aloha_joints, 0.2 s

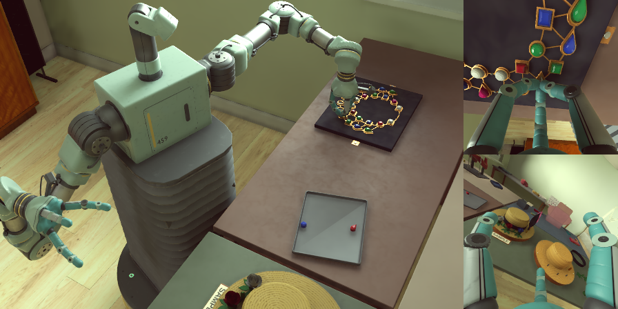R joints -6 38 74 143 -106 95 -127, 313 -387 292, 90 43 -7, 43 -90 5, 142, tips 0 -82 147, 71 41 147, -71 41 147. L joints 87 111 -96 108 -122 98 -66, 209 611 39, 0 1 -100, 83 -55 0, 2, tips 0 6 145, 9 -5 146, -10 -6 147. Torso joints 247. Base. Camera 1154 -557 1222, -60 43 -68, 62 78 -6
[1.515, 1.941, -1.668, 1.890, -2.124, 1.703, -1.152, 0.02, 0.000, 0.006, 0.145, 0.009, -0.005, 0.146, -0.010, -0.006, 0.147, -0.102, 0.665, 1.296, 2.492, -1.843, 1.659, -2.209, 1.00, 0.000, -0.082, 0.147, 0.071, 0.041, 0.147, -0.071, 0.041, 0.147, 0.247, 0.000, 0.000, 0.000]

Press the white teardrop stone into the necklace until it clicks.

[1.509, 1.940, -1.669, 1.887, -2.116, 1.703, -1.158, 0.00, 0.000, 0.005, 0.145, 0.007, -0.003, 0.145, -0.007, -0.004, 0.146, -0.099, 0.669, 1.294, 2.495, -1.846, 1.658, -2.202, 1.00, 0.000, -0.082, 0.147, 0.071, 0.041, 0.147, -0.071, 0.041, 0.147, 0.246, 0.000, 0.000, 0.000]
